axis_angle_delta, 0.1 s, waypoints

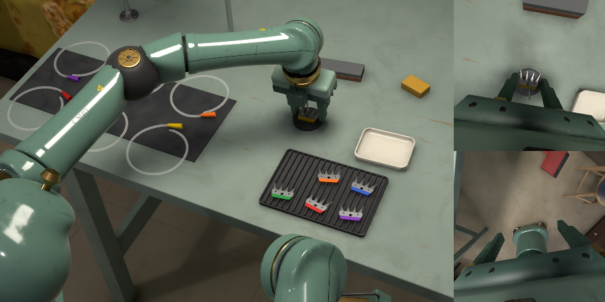R 535 -97 171, 0 0 -100, 0 -100 0, 110. L 720 468 22, 13 15 -98, 77 -64 1, 47. Camera 418 -507 1062, 9 66 -74, 97 -24 -10

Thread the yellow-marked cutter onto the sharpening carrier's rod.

right position: 0.0 0.0 0.0
left position: -1.0 -3.4 3.3; rotation: 0.08 -0.60 -0.79 0.8
